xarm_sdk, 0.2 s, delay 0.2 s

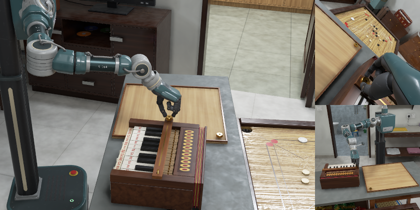R 538 -498 155, 0 -1 -100, 100 -4 0, 6, tips 16 33 123, 15 64 125, 6 45 70, -10 42 62, -21 41 56. Base. Camera 309 -1855 960, 12 86 -49, 99 -12 2
arm.set_servo_cartesian([537.7, -497.8, 155.4, 179.8, 0.4, 87.6])
arm.set_gripper_position(56)
arm.move_thumb(16.1, 33.3, 123.4)
arm.move_index(15.5, 64.0, 124.9)
arm.move_middle(6.4, 45.2, 69.5)
arm.move_ring(-9.6, 42.0, 62.1)
arm.move_little(-21.3, 40.9, 56.2)
base.move(0.0, 0.0, 0.0)

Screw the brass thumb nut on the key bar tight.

arm.set_servo_cartesian([537.5, -498.2, 153.6, 179.8, 0.4, 87.6])
arm.set_gripper_position(81)
arm.move_thumb(1.6, 32.5, 123.9)
arm.move_index(29.0, 64.2, 125.3)
arm.move_middle(6.4, 45.2, 68.6)
arm.move_ring(-9.7, 42.0, 61.7)
arm.move_little(-21.8, 41.0, 56.3)
base.move(-0.1, 0.0, 0.0)
